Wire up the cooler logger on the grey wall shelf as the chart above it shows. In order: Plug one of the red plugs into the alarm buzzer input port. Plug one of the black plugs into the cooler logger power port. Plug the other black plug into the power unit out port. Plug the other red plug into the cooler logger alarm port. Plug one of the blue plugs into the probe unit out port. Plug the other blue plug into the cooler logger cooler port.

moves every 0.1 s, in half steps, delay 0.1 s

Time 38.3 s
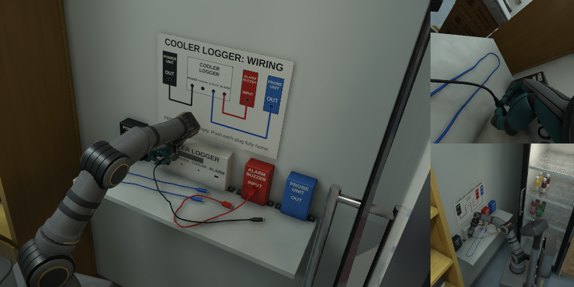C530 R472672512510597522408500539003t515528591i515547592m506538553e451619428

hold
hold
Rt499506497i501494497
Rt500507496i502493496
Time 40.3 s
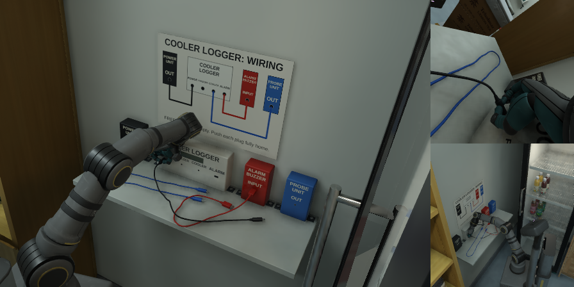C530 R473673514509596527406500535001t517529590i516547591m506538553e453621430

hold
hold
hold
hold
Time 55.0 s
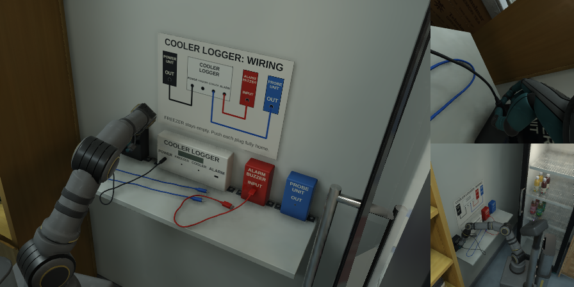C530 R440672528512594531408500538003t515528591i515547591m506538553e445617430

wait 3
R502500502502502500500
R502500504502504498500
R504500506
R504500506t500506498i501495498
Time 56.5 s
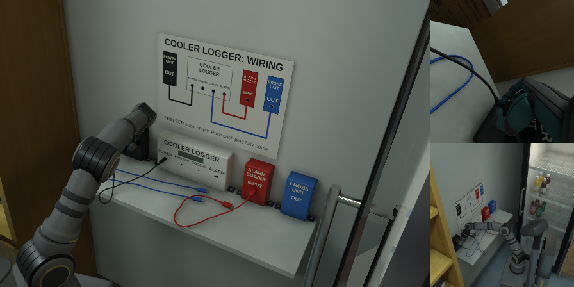C530 R440672529514594531408500540002t515528591i516547592m506538553e446618431

Rt500511495
Ri501489493
R502500502t501513493i502487492
R504502506500498500500t502519489i503483487
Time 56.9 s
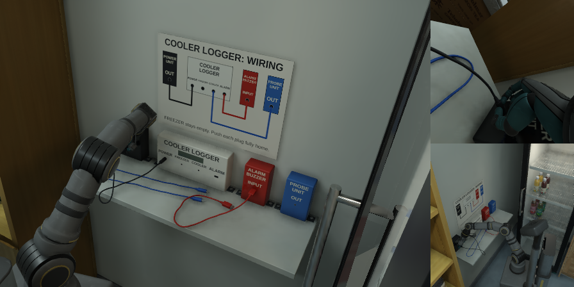C530 R441672529514594531408500540002t515528591i516547592m506538553e446618431

R506502508500496502500t502520488
R508502510500494502500i504482486
R508502510500492500500
R507500512500492500500
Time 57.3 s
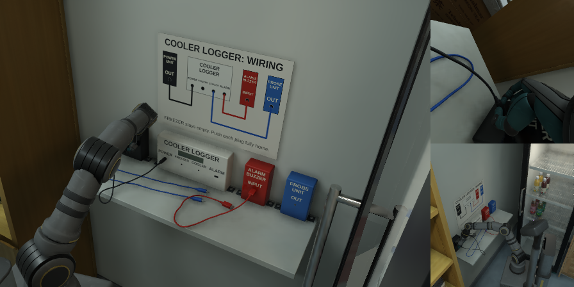C530 R441672530513594532408500538002t515528591i516547592m506538553e446619432

R509500512500492500500
R509498512502494500500
R511500515502494500500
R511500515
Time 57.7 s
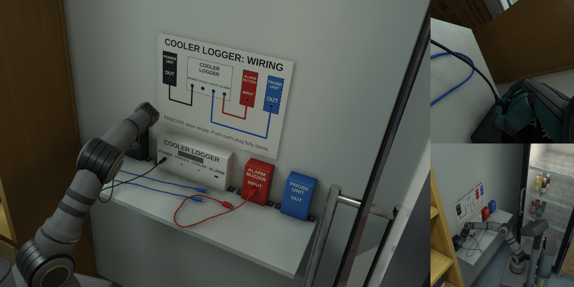C530 R441673531511594532406500534001t517529590i516547591m506538553e447620433

R513500517
R511500515500500500500
hold
hold
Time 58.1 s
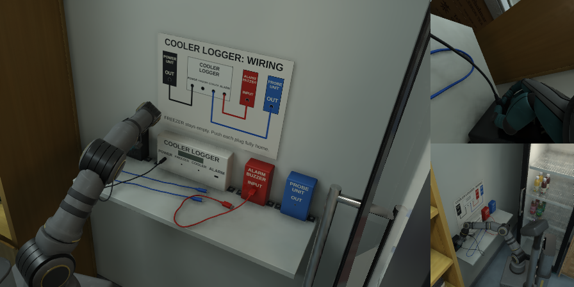C530 R441673532510594533405499532001t518529590i516547591m506538553e448622435

hold
R506500504
R504502500t499514492i503485490
R504502498t499505498i501494497
Rt500499500i500501500
Rt500499500
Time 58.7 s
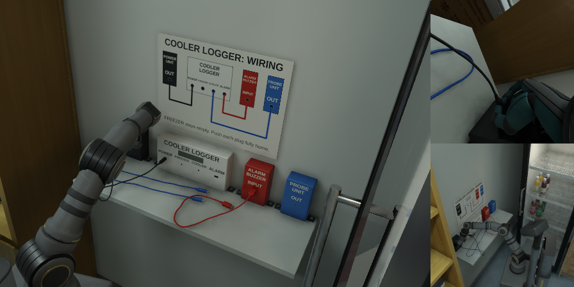C530 R441673532511594533405500532001t518529590i516547591m506538553e448621434

Rt500498500i500501500
Rt500497500i500502500
Rt499494500i499506500m500499501
Rt498491501i499510499m500499504
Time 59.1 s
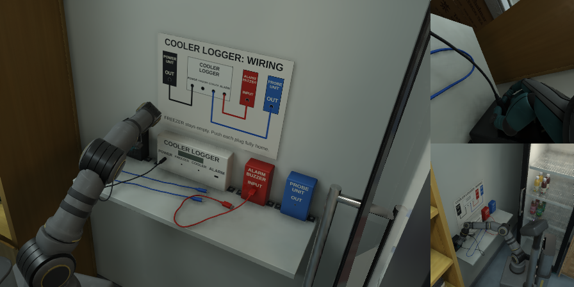C530 R442673532511594533405500533005t518527590i515550592m506538553e448621434

Rt497494501m500500505
Rt497497500i499504500m500500505
R500496500t498499499i499502500m500500505
R498486496500504500500
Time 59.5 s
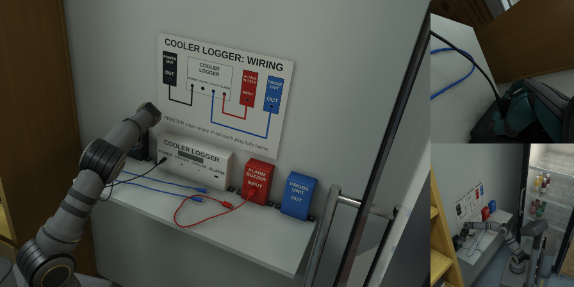C530 R442673532511594533405500533016t515519591i514559591m506538558e448621434

R501474488500508500500t499499500m500499503
R505462474502518500500
R514456461502528498500
R528458447502538498500
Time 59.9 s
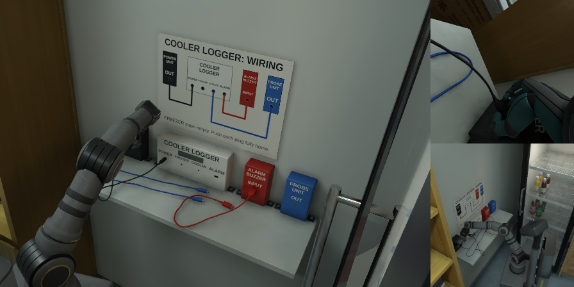C530 R442670530512594532407500536017t514519590i514560591m506537562e447619432

R543464438502544498500
R557474431502550498500
R567480427502552498500
R577486425502552498500
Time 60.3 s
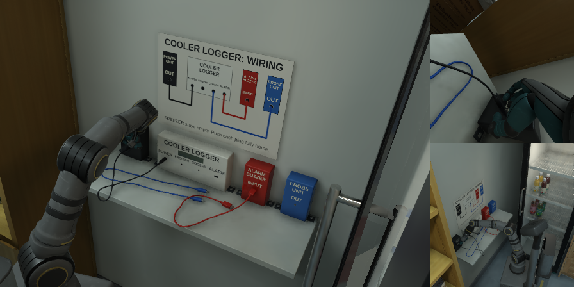C530 R447664522519593531416500554017t514519590i514560591m506536562e440611421

R587490426502552496500
R597494426502550496500
R605494427502552496500
R611496427502552496500
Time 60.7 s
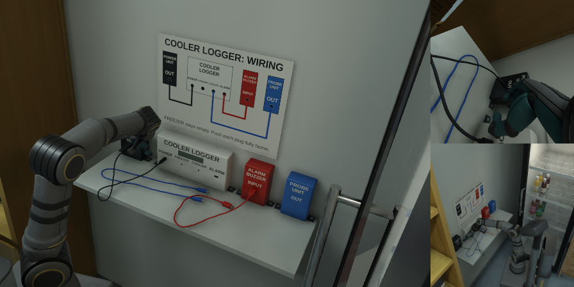C530 R460662511528592526434499575017t514519590i514560591m506536562e431607412

R615498427502552496500
R619500429502552496500
R621502429500550496500
R623506432500552496500
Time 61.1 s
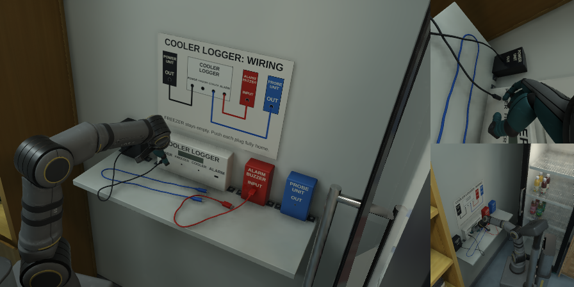C530 R478662500536591518457499590017t514519590i514560591m506536562e426606408

R623508434500552496500
R621512437500552496500
R617514441500552494500
R611518447500552494500
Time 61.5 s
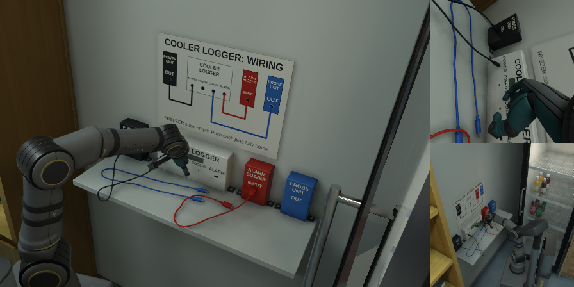C530 R496663489541591508482499598017t514519590i514560591m506536562e428606408

R602520451498552494500
R594524456498552494500
R588528460498550496500
R576532467500546496500
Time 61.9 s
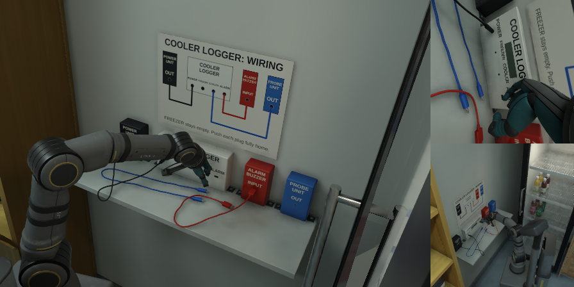C530 R513666481544590496510500600017t514519590i514560591m506536562e433607409

R565532473500542496500
R551532480500536496500
R537530486498530496500
R524528491498524496500
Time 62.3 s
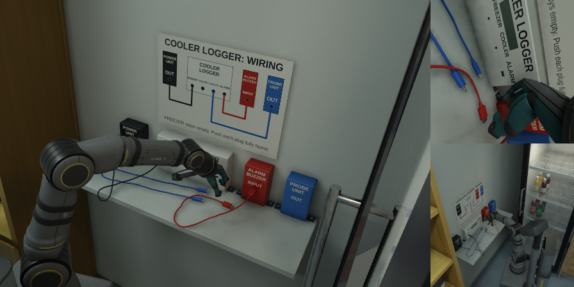C530 R524671476543589486532499595017t514519590i514560591m506536562e438608411

R514524495498516498500
R508516498500510498500
hold
hold
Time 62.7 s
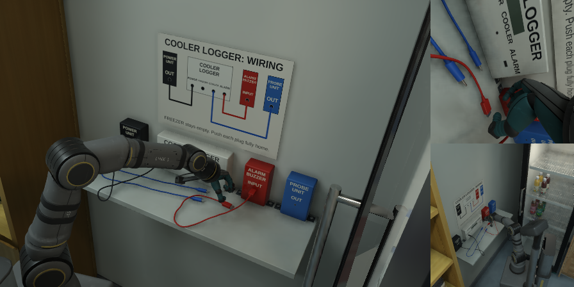C530 R527675475542589481542500591017t514519590i514560591m506536562e439609413

hold
hold
R500502502498506500500
R498506502498510500500
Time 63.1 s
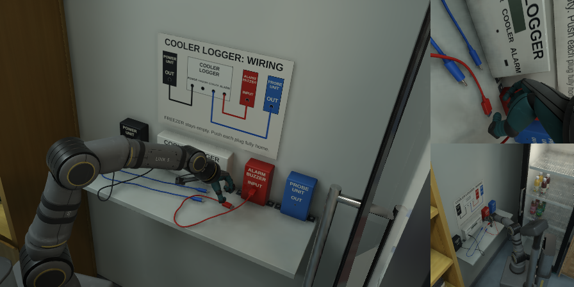C530 R527675475543588481543499590017t514519590i514560591m506536562e439609413

R498518504498516500500
R498530504500518500500e507506512
R498538504500514500500e509506512
R500540504
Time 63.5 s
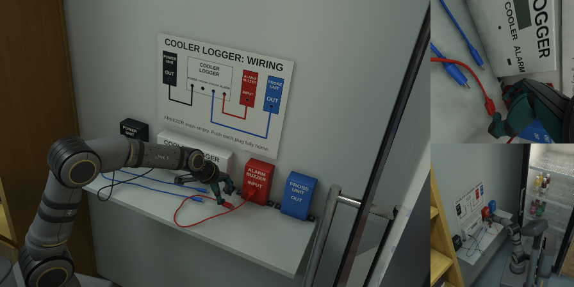C530 R527678475541588477550500587017t514519590i514560591m506536562e439609415

R500534502500504500500
R500526502
hold
R500508500
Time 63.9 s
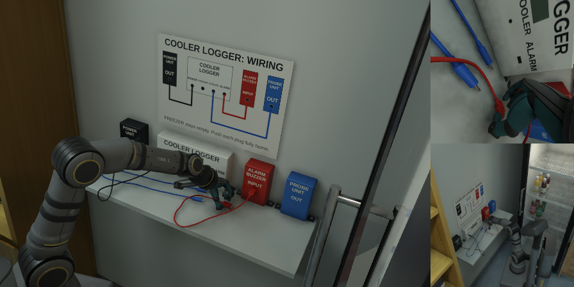C530 R526683475540588476552500585017t514519590i514560591m506536562e440610416

hold
Rt500503500i500498500
Rt501505500i501495500
hold
Ri501496500
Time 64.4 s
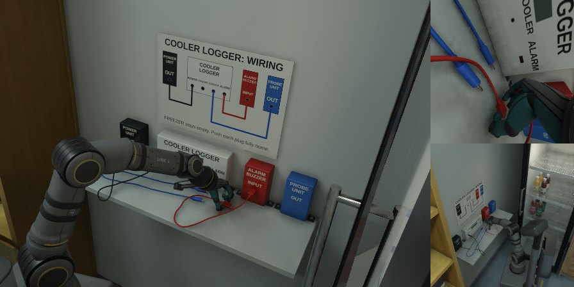C530 R526683475540588476552500585014t514521590i514559591m506536562e441610417

Ri500496501
Rt500501500i500496501
Rt500502500i500496500
Rt500503500i500495500
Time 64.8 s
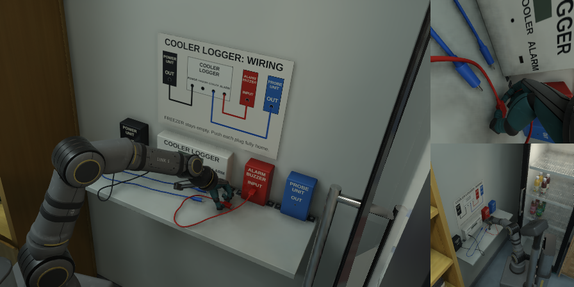C530 R526683475540588476552500585009t514524590i515554591m506536562e441610417

Rt500503500i500497500
Rt500501499i500498499
Rt501504498i501496498m500500498
Rt501506496i501493496m500500497
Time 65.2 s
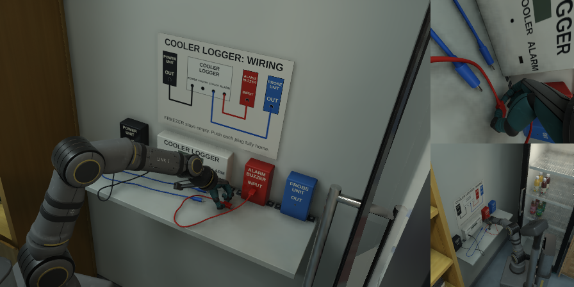C530 R526683475540588476552500585006t514525591i515552592m506536562e441610417

Rt501506497
Rt501507497i502492497m500500497
Ri501493497
Rm500500497
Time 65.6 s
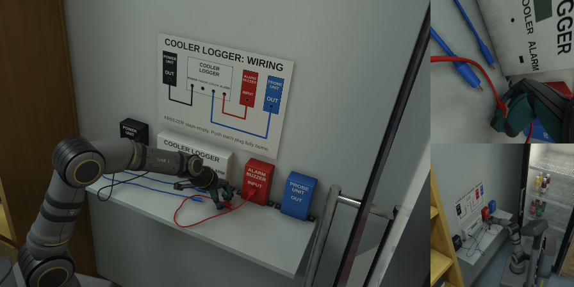C530 R526683475540588476552500585006t515526590i515551591m506536559e441610417

hold
hold
R500490500500498500500t501510496i502490495m500500497
R500478500500494500500t501511496i502489495
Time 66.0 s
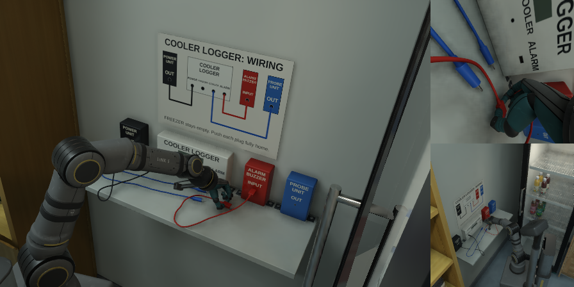C530 R526683475540588476552500585006t515526590i515551591m506536556e441610417

R500464498500486500500t501509496i502491496
R498456498500478500500t500506498i501494498m500501499
R496456494500470502500t500505498i501495498
R492458494500462502500m500501499
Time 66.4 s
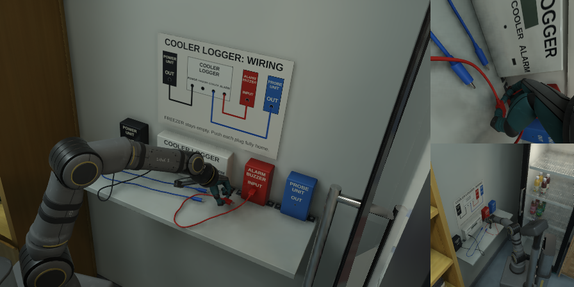C530 R526679475542588479546500589006t515526590i515551592m506537553e440610414

R492462492500456502500
R490464494500450500500i501494497
R490470494500448500500t501507497i501493496
R490474494500446500500t501505498i501494497
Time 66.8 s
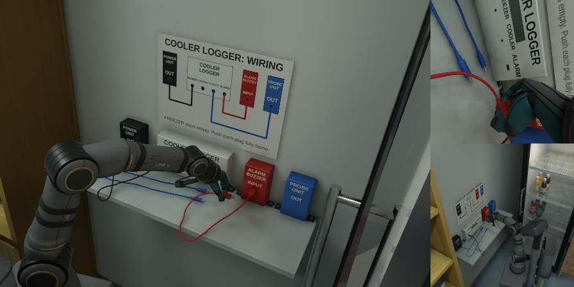C530 R525673474545589488525501597006t514526590i515551592m506538552e440609409

R490478494502446500500t501507498i501493497
R490480496502444500500t500505498i501495497
R490484496502444500500
R490486496500444500500i501495498
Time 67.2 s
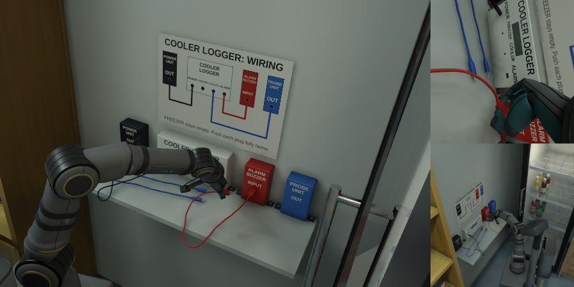C530 R523670473546589501497500600006t515526590i515551591m506538552e441609405

R490490498500446500500
R490492498500446500500
R490494500500446500500
R488496501500446502500
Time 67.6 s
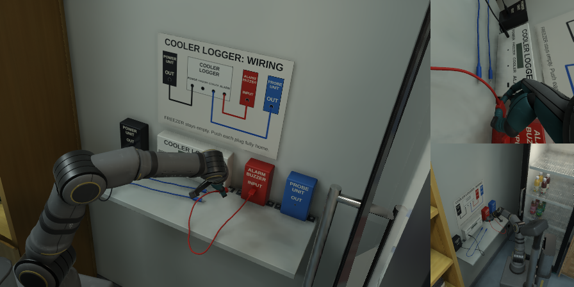C530 R522668473544589514469500595006t514526590i515551592m506538552e446610403

R488498503500446502500
R488500505500446502500
R486502509500446500500
R483506511500446500500
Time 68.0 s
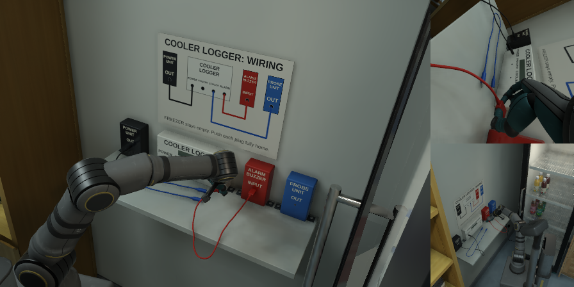C530 R520668474538589526443500582006t514526590i515551592m506538552e452613401

R481508517500448500500
R479510523500448502500
R477512531500450502500
R476514537500454502500
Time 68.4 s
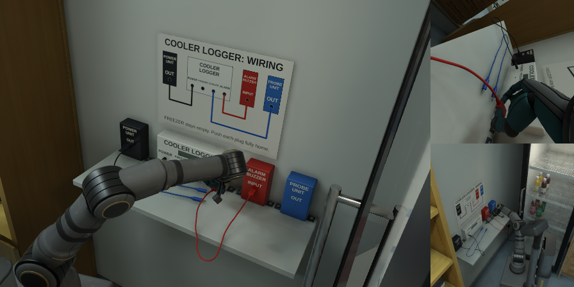C530 R516669476529589535423500564006t514526590i515551592m506538552e459618402

R480516543500462500500
R484518547500468500500
R492516544
R498512536498488500500
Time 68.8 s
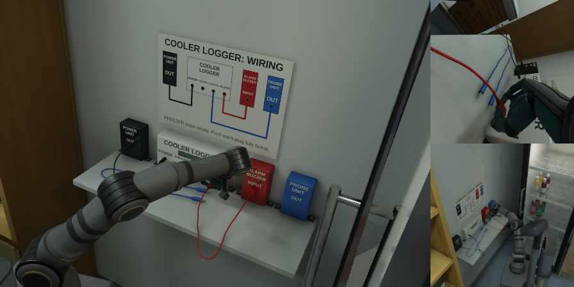C530 R513671483521589540411500546006t514526590i515551592m506538552e465623406

R501506524
R501504512500498500500
R500500506
R500500502
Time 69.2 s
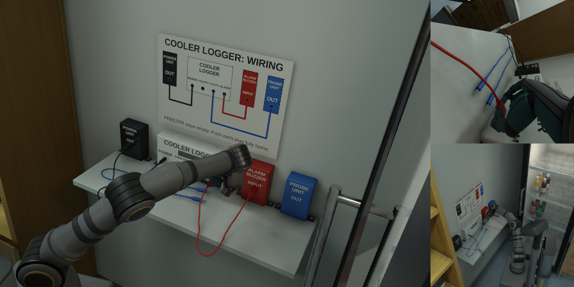C530 R513672486520589541410500543006t514526590i515551592m506538552e468627410

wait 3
R502498502502502504500
R504498504504504506500
R504496508504506508500
R504498508504506508500
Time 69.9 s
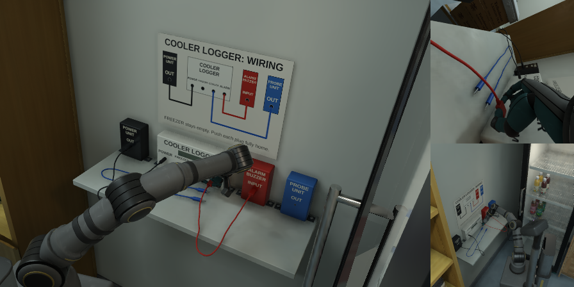C530 R513672487519589542410498544006t514526590i515551592m506538552e468627410

R504498508
hold
Rt501504499
hold
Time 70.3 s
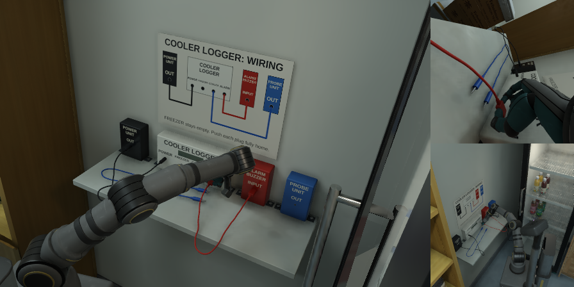C530 R514672488516589542411494546006t514526590i515551592m506538552e469628410

hold
hold
hold
R498500502
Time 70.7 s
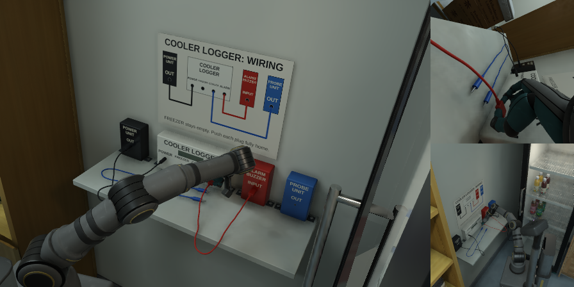C530 R514672488516589543411494546006t515525591i515551592m506538552e469628410

hold
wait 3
R504498502498498498500t501505498i501494497
R506498504496498494500t501507498
R508498506
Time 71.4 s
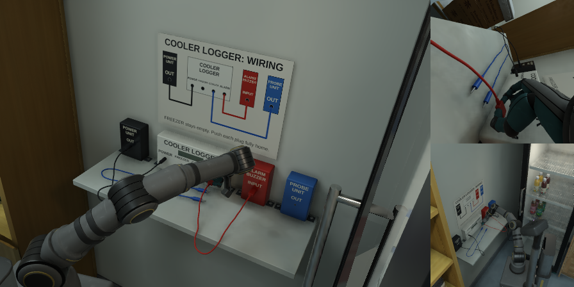C530 R514672488517589542411494546006t515525591i515551592m506538552e469628410

R508498508
R506498508
R504498508
R502498508
